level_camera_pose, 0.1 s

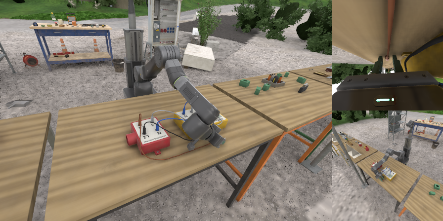R 278 490 513, 68 63 39, -50 0 87, 28. Base. Camera 506, 3 56 83, 100 -6 0
R569623378568563539450500587028 B500500500

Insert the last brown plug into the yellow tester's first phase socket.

R570623378568563539450500587000
